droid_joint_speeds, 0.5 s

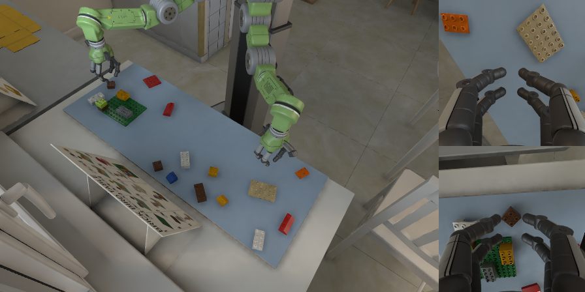R joints -3 8 52 45 132 132 -62, 571 -168 79, 0 0 -100, -95 -30 0, 32, tips 18 -24 147, 18 24 147, -18 24 146, -18 -24 147. L joints 64 -23 76 56 126 141 -119, 258 546 96, 1 -1 -100, 100 -1 1, 18, tips 18 17 147, 18 -17 146, -18 -17 147, -18 17 147. Torso joints 663. Base. Camera 747 880 919, -36 -46 -81, -83 56 6

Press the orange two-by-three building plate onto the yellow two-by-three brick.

[0.00, 0.00, 0.00, 0.00, 0.00, 0.00, 0.00, 0.75, 0.000, 0.000, 0.000, 0.000, 0.000, 0.000, 0.000, 0.000, 0.000, 0.000, 0.000, 0.000, 0.57, 0.30, -0.16, -0.27, 0.16, -0.22, -0.46, 0.86, 0.000, 0.000, 0.000, 0.000, 0.000, 0.000, 0.000, 0.000, 0.000, 0.000, 0.000, 0.000, 0.000, 0.000, 0.000, 0.000]
